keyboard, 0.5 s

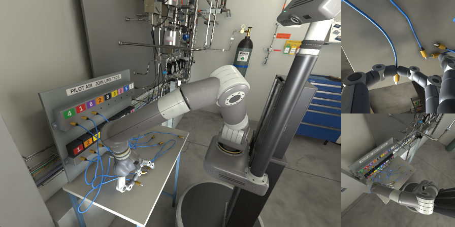R -125 574 469, 17 98 13, 45 -20 87, 0, tips 0 -15 158, 30 100 174, 0 7 160, -30 99 175. Camera 1353, 3 45 89, 100 -6 0

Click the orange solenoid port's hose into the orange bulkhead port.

> d49 r88 w5 i3 e18 l5 thumb 0 3 -2 middle 0 -3 -2 ring 0 -2 1
